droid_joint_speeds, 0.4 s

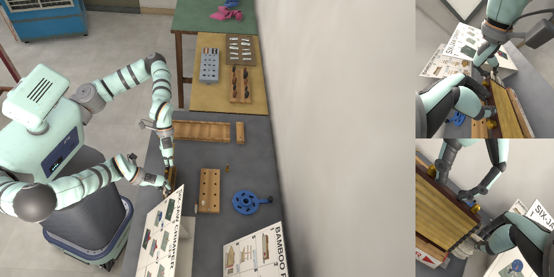R joints 138 38 -112 114 69 -66 134, 543 41 127, 26 10 -96, 94 19 28, 5, tips 12 29 105, 17 47 105, 3 47 105. L joints 110 77 -77 115 118 -67 34, 511 133 173, -4 4 -100, -64 76 6, 20, tips 13 -23 105, 17 -55 106, 4 -56 105. Torso joints 138. Base. Camera 837 -374 1063, -20 59 -78, 93 37 5

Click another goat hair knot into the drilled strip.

[0.01, -0.06, 0.02, -0.02, 0.04, -0.03, 0.03, 1.00, 0.000, 0.000, 0.000, 0.000, 0.000, 0.000, 0.000, 0.000, 0.000, 0.00, 0.01, 0.00, 0.01, 0.00, 0.00, 0.00, 0.67, 0.000, 0.000, 0.000, 0.003, 0.000, -0.002, 0.000, 0.000, 0.000, 0.000, 0.000, 0.000, 0.000]
